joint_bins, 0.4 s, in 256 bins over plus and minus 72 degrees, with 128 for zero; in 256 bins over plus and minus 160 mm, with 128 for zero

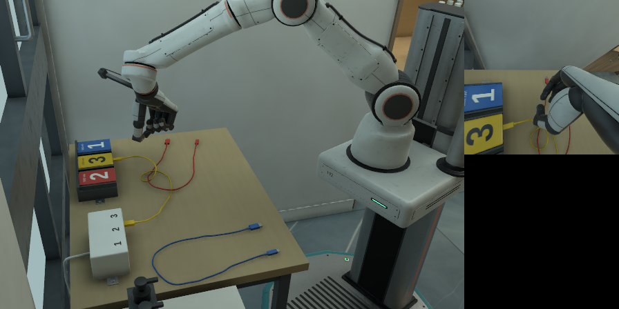R joints 42 44 78 -52 74 104, 497 -523 81, 22 -1 -98, -83 -53 -18, 3, tips 24 49 155, 25 85 157, 9 62 105, -14 57 94, -31 56 84. Torso joints 526. Base. Camera 1055 572 773, -55 -66 -52, -78 62 4

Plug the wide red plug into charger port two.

129 143 106 116 168 153 6 128 128 128 128 128 128 128 128 128 128 128 128 128 128 128 128 128 128 128
